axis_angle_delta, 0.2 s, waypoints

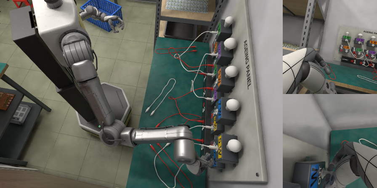R 440 -823 1000, 83 2 -55, -45 -55 -70, 1, tips 17 37 122, 19 58 123, 7 49 68, -11 47 61. L 358 187 940, 17 -84 -52, -90 8 -43, 11, tips 17 -32 122, 18 -70 124, 7 -47 80, -11 -44 71. Base. Camera 143 -787 1868, 15 42 -90, 92 -38 -2

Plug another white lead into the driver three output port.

right position: 0.5 -0.4 0.0; rotation: -0.56 -0.52 -0.65 0.2; gripper: 0.0; thumb: 0.3 2.8 -1.3; index: 0.6 -2.6 -1.8; middle: 0.0 0.0 0.0; ring: 0.0 0.0 0.0
left position: 0.0 -0.1 0.0; rotation: 0.54 0.84 -0.02 0.2; gripper: 1.1; thumb: 0.0 0.0 0.0; index: 0.0 0.0 -0.1; middle: 0.0 0.0 0.0; ring: 0.0 0.0 0.0
base: 0.0 0.0 0.0
